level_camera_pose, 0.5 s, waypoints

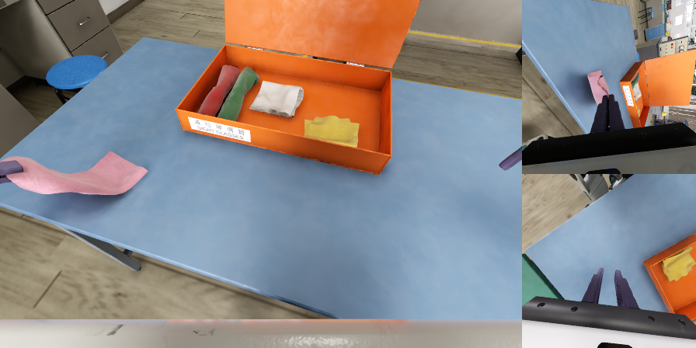R 358 263 193, 0 100 0, -55 0 83, 27. L -400 315 226, 47 58 67, 33 -82 47, 3. Base. Head 0 55. Camera 460, 0 82 57, 100 0 0
R590566298500600500445500583027 L400579307547558567533418547003 B500500500 E500500

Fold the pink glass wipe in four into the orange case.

L407565316539574555541432561001
